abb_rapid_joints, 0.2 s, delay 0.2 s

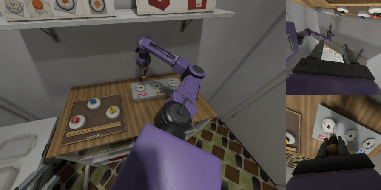R joints 104 101 89 93 -45 -130 -123, 362 -614 210, 0 0 -100, -31 -95 0, 30. L joints 82 73 74 122 15 -47 -103, 396 81 194, 0 -100 -6, 100 0 -1, 60. Torso joints 803. Base. Head -62 49. Camera 86 -69 645, 30 -58 -76, -89 -46 0
T_ROB_R: MoveAbsJ [104.3,101.1,89.4,92.8,-45.2,-130.0,-123.3], vmax, fine, tool0;
T_ROB_R: g_MoveTo 29.9;
T_ROB_L: MoveAbsJ [81.7,73.4,73.5,121.8,15.1,-47.4,-103.4], vmax, fine, tool0;
T_ROB_L: g_MoveTo 60.4;
Set_torso [802.6];
Set_base [0.0,0.0,0.0];
Set_head [-62.5,49.1];

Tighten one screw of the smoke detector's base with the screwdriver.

T_ROB_R: MoveAbsJ [100.9,101.3,92.1,92.4,-45.3,-128.9,-82.4], vmax, fine, tool0;
T_ROB_R: g_MoveTo 20.5;
T_ROB_L: MoveAbsJ [81.7,73.3,73.6,121.8,15.1,-47.3,-103.4], vmax, fine, tool0;
